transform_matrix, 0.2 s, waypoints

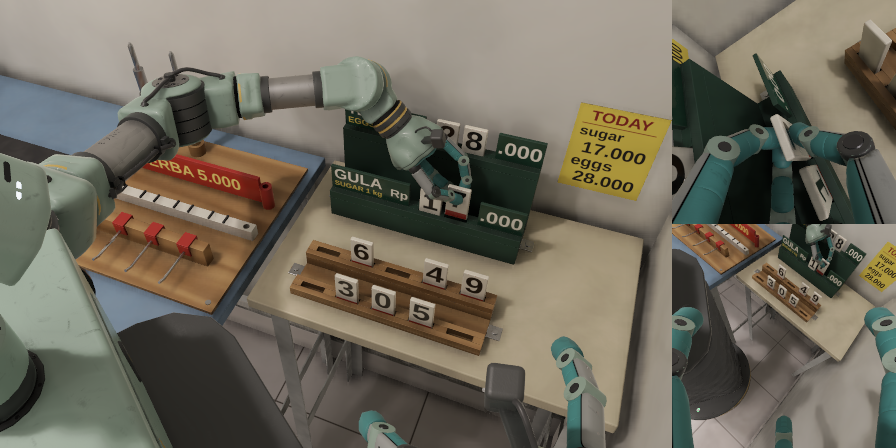R 298 -209 414, 32 68 -66, 79 -58 -21, 142, tips 0 -82 147, 71 41 147, -71 41 147. L 658 209 116, 38 -62 -69, -84 -54 2, 2, tips 0 13 146, 5 -5 145, -5 -5 145. Base. Camera 131 -311 836, 33 59 -74, 84 -54 -5
right matrix: 0.528 0.786 0.322 0.298 0.453 -0.581 0.676 -0.209 0.718 -0.212 -0.663 0.414; gripper: 0.142; thumb: 0.000 -0.082 0.147; index: 0.071 0.041 0.147; middle: -0.071 0.041 0.147
left matrix: 0.381 -0.844 0.378 0.658 -0.574 -0.536 -0.620 0.209 0.725 0.019 -0.688 0.116; gripper: 0.002; thumb: 0.000 0.013 0.146; index: 0.005 -0.005 0.145; middle: -0.005 -0.005 0.145
base: 0.000 0.000 0.000

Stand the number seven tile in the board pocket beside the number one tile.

right matrix: 0.528 0.786 0.322 0.298 0.453 -0.581 0.676 -0.209 0.718 -0.211 -0.663 0.414
left matrix: 0.381 -0.844 0.377 0.657 -0.574 -0.536 -0.619 0.208 0.725 0.020 -0.688 0.109; gripper: 0.025; thumb: 0.000 -0.012 0.130; index: -0.021 0.012 0.121; middle: 0.022 0.013 0.120
